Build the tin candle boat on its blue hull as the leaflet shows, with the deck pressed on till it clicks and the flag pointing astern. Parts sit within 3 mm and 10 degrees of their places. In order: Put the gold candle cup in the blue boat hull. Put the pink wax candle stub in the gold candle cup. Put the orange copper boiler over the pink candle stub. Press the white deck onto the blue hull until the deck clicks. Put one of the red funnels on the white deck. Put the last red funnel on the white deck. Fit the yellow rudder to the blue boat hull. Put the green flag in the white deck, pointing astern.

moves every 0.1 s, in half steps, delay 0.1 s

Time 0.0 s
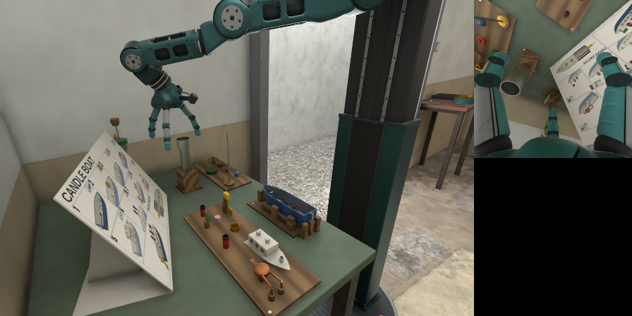C522 R447556434500600500418500442148t500416653i573542653m427542653e496479430

hold
R500494500
R500480500e500480500
R500464500e500464500
R500452500e498444499
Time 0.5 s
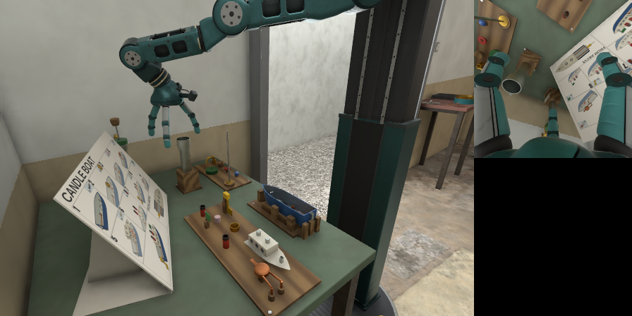C522 R447552434500600500418500442148t500416653i573542653m427542653e495474430

R503456500e497444500
R501456498e498450499
R500464500e500464500
R500474500e503482500
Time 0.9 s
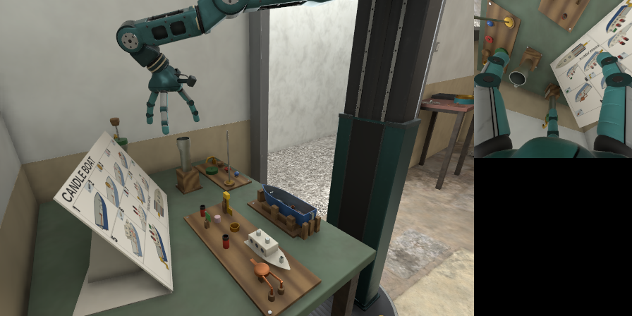C522 R447542434500600500418500442148t500416653i573542653m427542653e495463430

R500488500e506502502
hold
hold
hold
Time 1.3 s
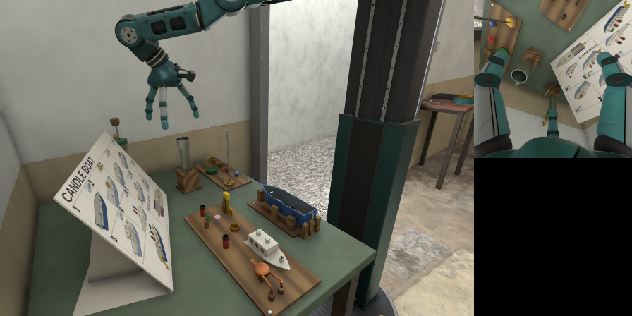C522 R447541434500600500418500442148t500416653i573542653m427542653e496464430

hold
B498500500
B490500500
B479500500
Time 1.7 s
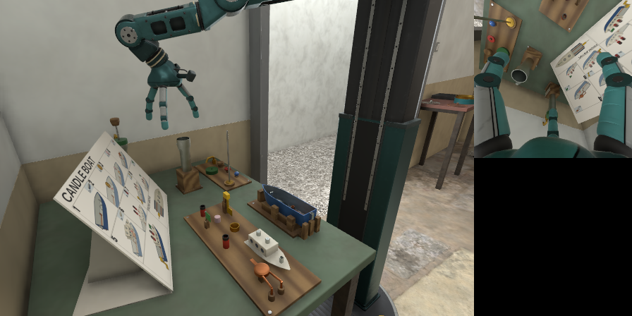C522 R448541434500600500418500442148t500416653i573542653m427542653e497464431

B472500500
B478500500
hold
hold
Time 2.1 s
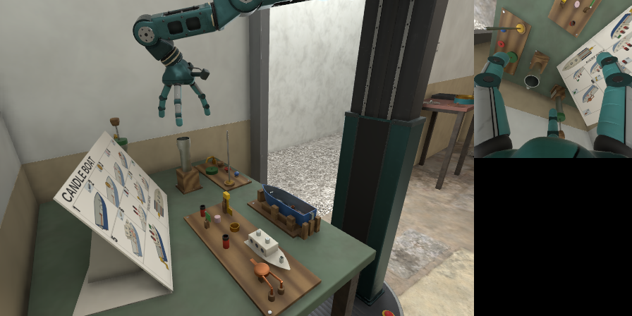C522 R457540441499600499418499442148t500416653i573542653m427542653e504464436

hold
hold
hold
hold
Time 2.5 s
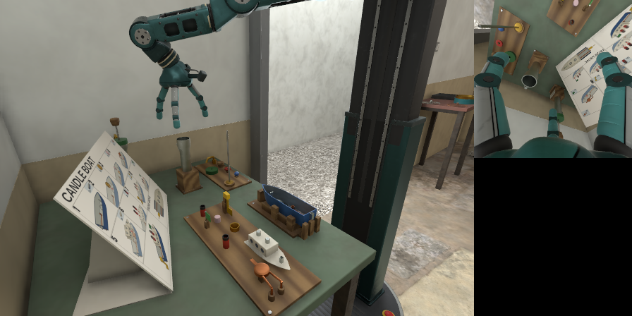C522 R454542438500600500418500442148t500416653i573542653m427542653e504464436

hold
hold
hold
hold
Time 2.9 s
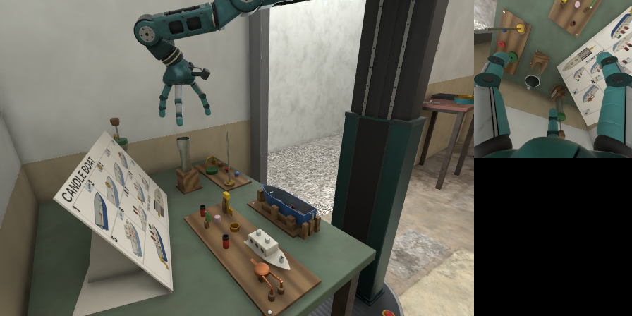C522 R456541440500600500418500442148t500416653i573542653m427542653e504464436

R498504496t500504500i496498500m504498500
R502502497t500510500i492495500m508495500
R504500498t500512500i490494500m510494500
Rt500510500i491495500m509495500
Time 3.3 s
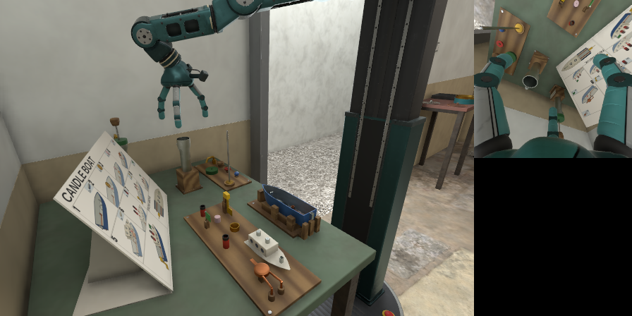C522 R455541439500600500418500442133t500425653i565537653m435537653e504465435

Rt500507500i491495500m509495500
Rt500505500i491495500m509495500
Rt500505500i491495500m509495500
Rt500506500i491495500m509495500
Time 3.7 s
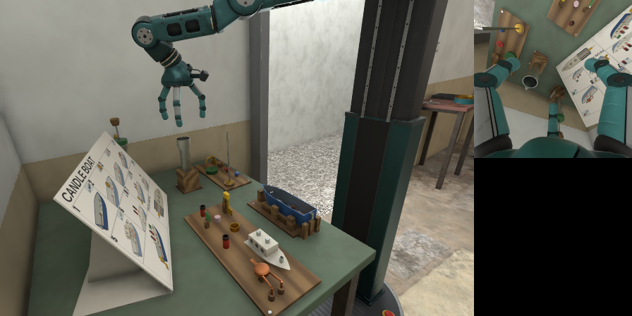C522 R455542439500600500418500442111t500434653i554531653m446531653e504465435

Rt500507500i490495500m510494500
R501500498t500508500i490494500m510494500
R498504493497496500500t500508500i490494500m510494500
R495512483493490502500t500508500i490494500m510494500
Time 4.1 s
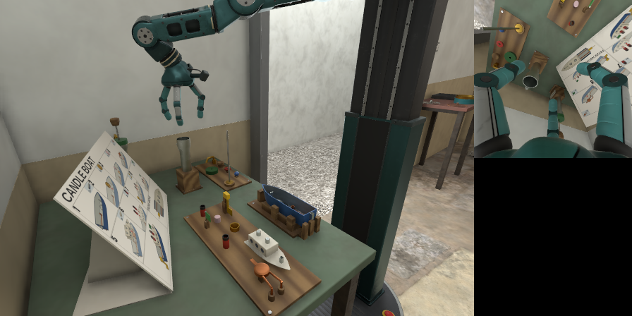C522 R455542438499600499419499441087t500443653i542524653m458524653e504466435

R494522472490482503500t500508500i490494500m510494500
R493530461486474504500t500508500i489494500m511494500e508528486
R494536452483468505500t500511500i490494500m510494500e514544486
R495540442479460507500t500512500i495497500m505497500e518552484
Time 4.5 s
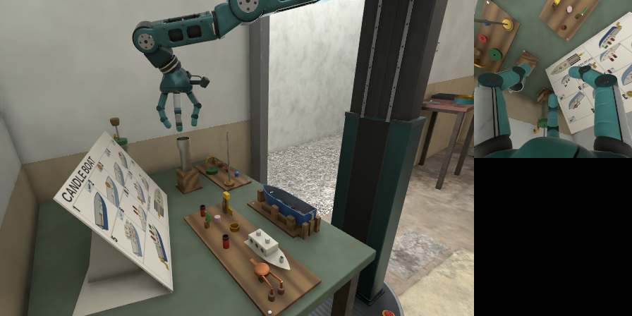C522 R454548430498599489431491429060t500454653i530517653m470517653e506472433

R499544433477452507500t500513500i496498500m504498500e523560480
R506548428477446507500t500506499i498499499m502499499
R513552426477440510500t500507498i488493496m512493496
R521550425479434511500t500503500i499500500m501500500
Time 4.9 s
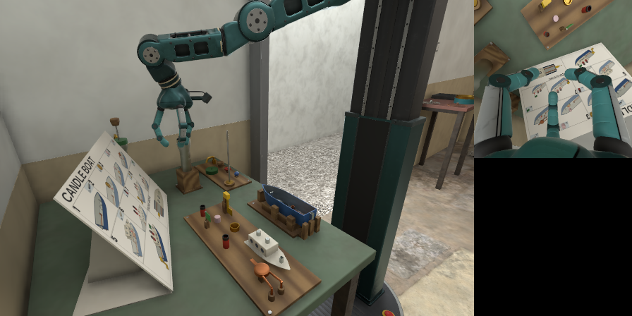C522 R455558415501596472464474410044t500466652i525514652m476514652e512485428

R533550426480428512500t500504499i497498499m503498499
R544548431482422514500t500511497i491495496m509495496
R554546438483420515500t500501501i503502501m497502501
R559542447488418516500
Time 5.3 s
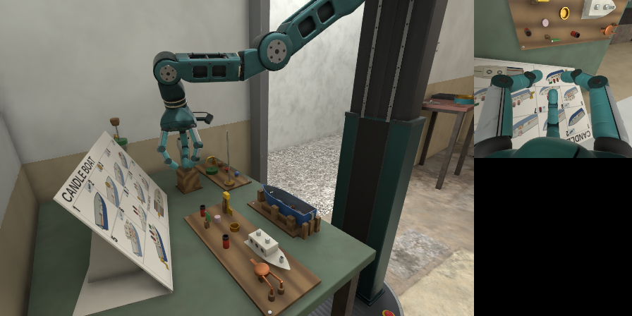C522 R464568399511592462520461410029t500474650i518510650m482510650e524502425

R565540460494416518500
R568536469497416520500t500499500
R569530478500418523500
R566522488504422524500
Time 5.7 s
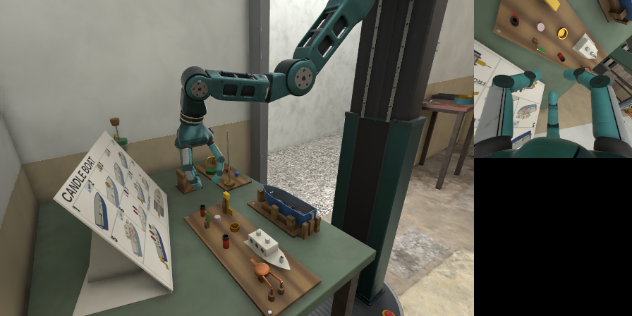C522 R479576392519593470573466441043t500470652i526515652m474515652e541518425

R562516495509424525500
R556510501510428526500
R549502506510434526500
R544496509510442526500
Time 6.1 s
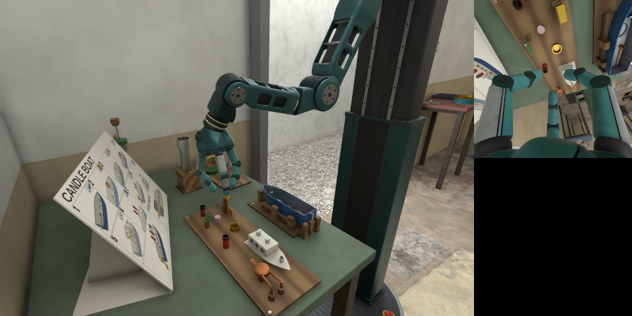C522 R490578393513598486598486487043t500470652i526515653m474515653e558527429

R538492510511448524500
R531488509513454523500
R524486509511462521500
R519486508508470519500
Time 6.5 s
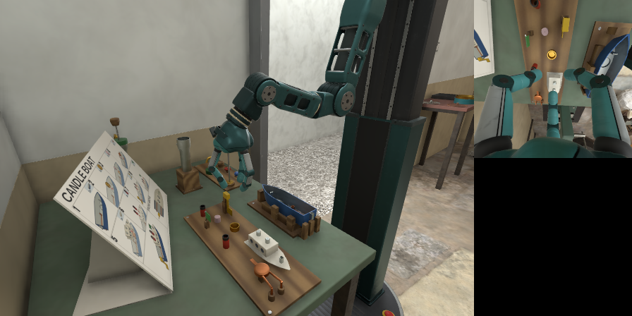C522 R497575395497600497598503521043t500470652i526515653m474515653e571532434

R515488507506476515500
R511490506507482511500
R506494505503490505500
hold
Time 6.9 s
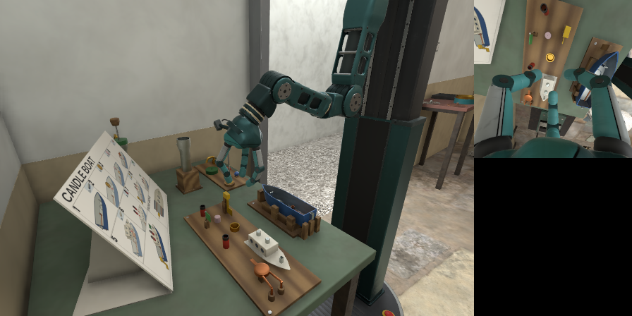C522 R499573396489599501593510534043t500470652i526515653m474515653e576533437

R500500500500500500500
hold
hold
hold
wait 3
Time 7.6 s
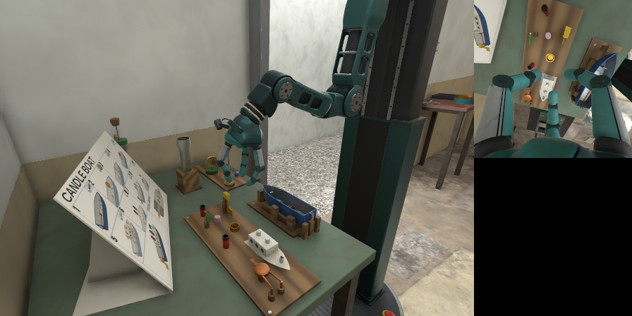C522 R499573396489599501593510534043t500470652i526515653m474515653e576533437

hold
R498510499
R494524498501500498500
R488544496504500495500
R481560492504500495500
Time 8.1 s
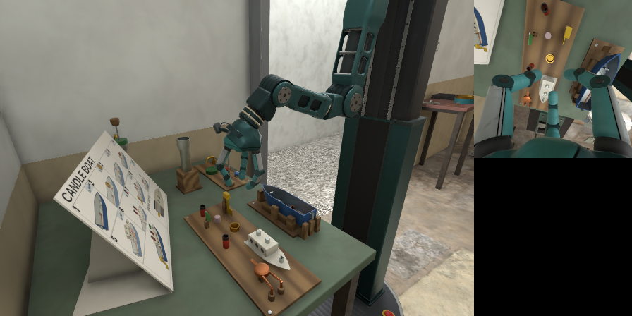C522 R498578396490600502594508534043t500470652i526515653m474515653e575533436

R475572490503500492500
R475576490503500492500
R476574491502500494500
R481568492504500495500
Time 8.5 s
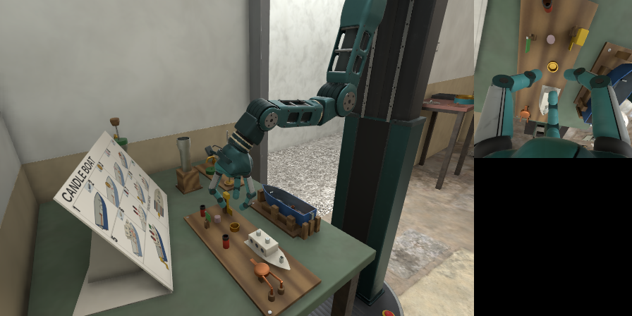C522 R493594394496600505594502535043t500470652i526515653m474515653e568531432

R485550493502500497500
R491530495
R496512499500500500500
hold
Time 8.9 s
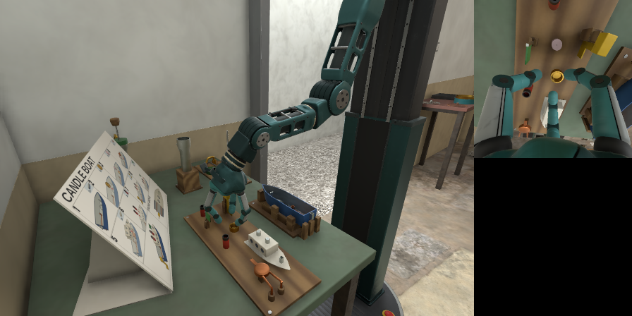C522 R491602393498600506594500535043t500470652i526515653m474515653e563529429

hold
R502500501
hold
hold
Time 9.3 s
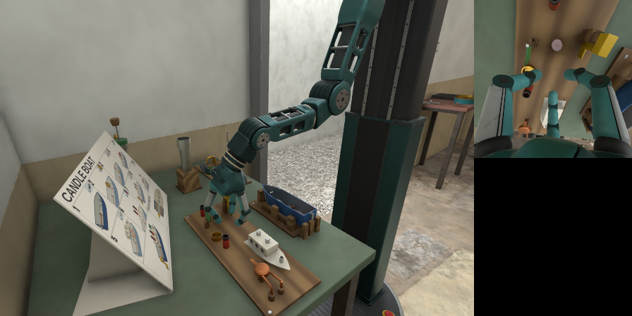C522 R491602393498600506594500535043t500470652i526515653m474515653e563529430

hold
R498490499500502500500
R495480496500508500500
R485464490500518500500
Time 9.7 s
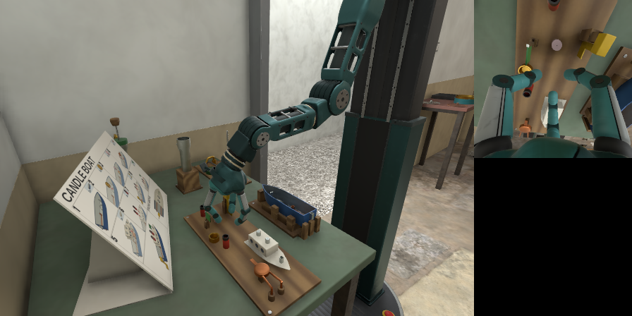C522 R490600393498600506595500532043t500470652i526515653m474515653e563529429

R474456485500530500500
R463462479500544500500
R457476474500554500500
R455488473500554500500
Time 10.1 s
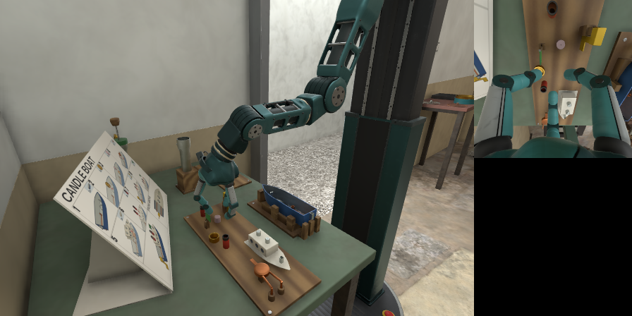C522 R483592389500600506600500502043t500470652i526515653m474515653e555524422

R459496478500548500500
R471500485500534500500
R485500490500522500500
R494500495
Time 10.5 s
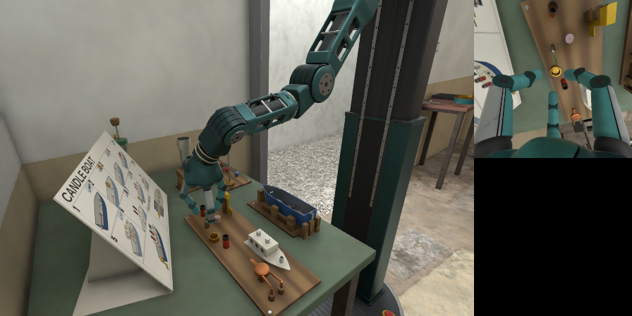C522 R477592385502600506597500476043t500470652i526515653m474515653e545516414

hold
hold
hold
hold
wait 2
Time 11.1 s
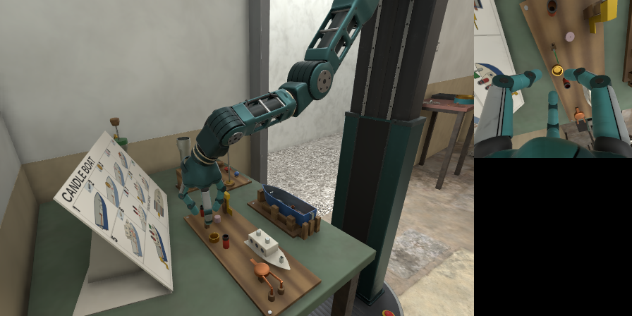C522 R476592385502600506597500475043t500470652i526515653m474515653e544515414

R500504500
R500518500e500518500
R500534500e500536500
R502542501e500544500
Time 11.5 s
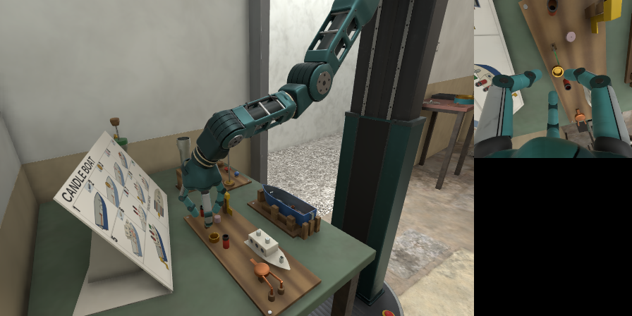C522 R477596385502600506597500475043t500470652i526515653m474515653e544519414

R500538500e500540500
R500528500e500534500
R500512500e500518500
hold
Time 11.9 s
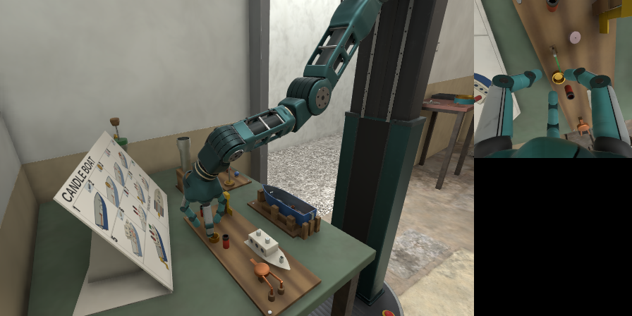C522 R477602385502600506597500475043t500470652i526515653m474515653e544526414

hold
hold
hold
R500510500
R501518498
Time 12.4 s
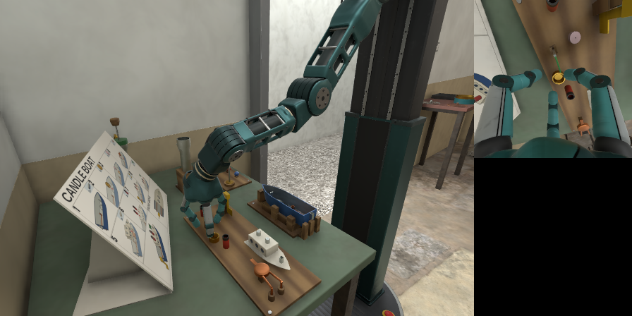C522 R477602385502600506597500475043t500470652i526515653m474515653e544525414

R501524498502502501500
R500526497
R500522497500500500500
R500518500
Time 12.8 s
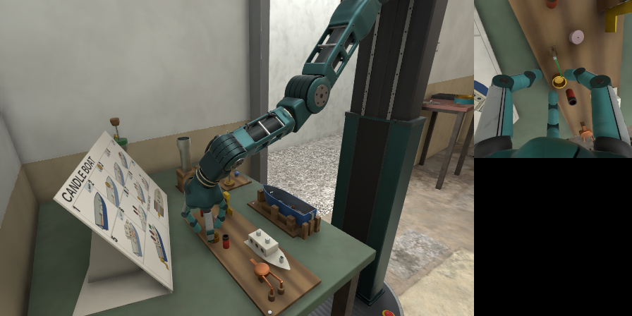C522 R477607385501600506597500474043t500470652i526515653m474515653e542522411

R500510500
R502506501
R500502500
hold
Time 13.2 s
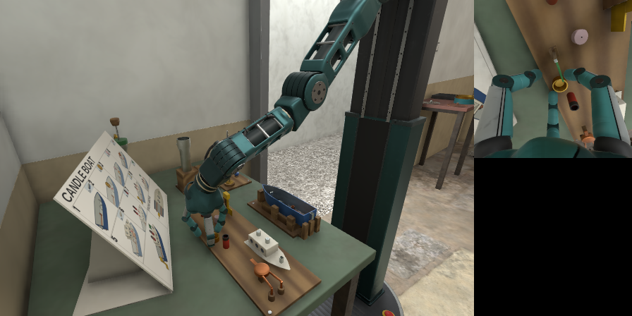C522 R477609385502600506597500474043t500470652i526515653m474515653e541521411

hold
Rt500502500i497499500m503499500
Rt500505500i496497500m504497500
hold
Rt500505500i495497500m505497500
